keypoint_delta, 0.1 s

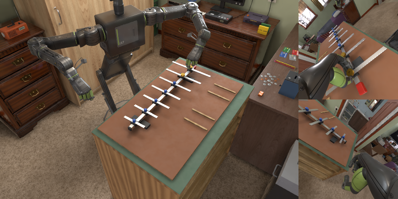R -368 913 953, 0 100 0, 76 0 -66, 15, tips 18 26 107, 17 68 107, 6 43 74, -10 40 66, -21 39 60. L 262 978 1324, 2 100 -1, 66 -1 75, 19, tips 15 -30 124, 24 -65 125, 6 -64 125, -11 -43 56, -22 -41 51. Base. Camera 1926, -2 70 72, 100 3 0

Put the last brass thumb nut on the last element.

R500500500497500503504500497t500500501i500500500m500500500r500500499l501500500 L501501501495500478501499518t500488496i498507497m500507498r500500500l500500500 B500500500
